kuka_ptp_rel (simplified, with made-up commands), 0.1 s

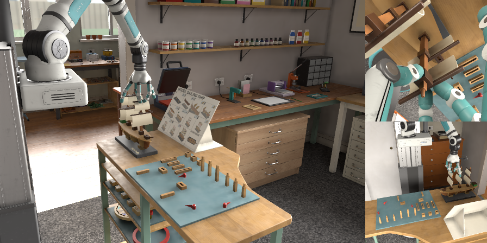R joints -37 40 101 -1 39 121, 496 320 287, 0 -2 -100, 12 -99 2, 18, tips 0 -19 147, 89 -29 145, 11 13 146, -10 13 147, -89 -29 145. Torso joints 938. Base. Camera -27 -1207 703, 42 85 -31, 90 -44 2

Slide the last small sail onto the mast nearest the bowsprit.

GRIP(3.2)
SET_thumb({thumb_x 0.0, thumb_y -6.0, thumb_z 4.0})
SET_middle({middle_x -1.0, middle_y 4.5, middle_z 2.3})
SET_ring({ring_x 0.7, ring_y 4.9, ring_z 2.2})
